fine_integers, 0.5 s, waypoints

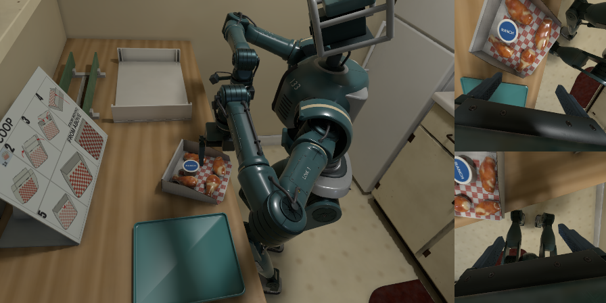R 278 39 131, -1 -1 -100, 33 -94 1, 110. L 279 269 142, 0 1 -100, -95 -33 -1, 110. Base. Camera 225 865 737, 6 -73 -68, -98 -18 12
27835,3876,13128,30887,5286,-157,11000,27859,26916,14179,-25508,18205,23,11000,0,0,0

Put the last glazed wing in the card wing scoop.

done
